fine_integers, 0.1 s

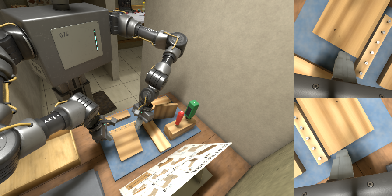R 396 -121 105, 24 27 -93, 75 -66 0, 0. L 460 18 106, -4 -35 -94, -99 12 -1, 0. Base. Camera 712 -336 723, -38 63 -68, 81 58 9
39610,-12069,10541,-26913,-12163,-4971,0,45965,1816,10581,18891,-21416,3518,0,0,0,0

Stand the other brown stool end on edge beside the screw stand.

39202,-10235,11619,-26814,-12040,-5174,7,45138,2700,11557,18727,-21290,3606,19,4,0,-4
